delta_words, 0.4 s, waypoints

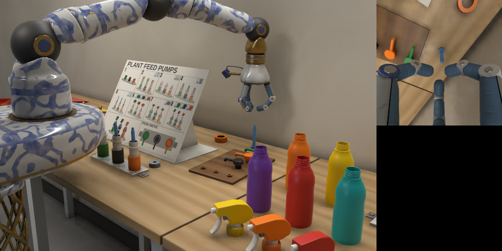R 203 303 1262, -1 100 0, 72 1 70, 21, tips 0 -19 133, 16 9 132, -16 9 132. Base. Camera 435, 0 27 96, 100 1 0

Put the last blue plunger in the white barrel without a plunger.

R right 9 down 79 away 4 tipaway 1 close 1t500500500i499500500m500500500 B500500500
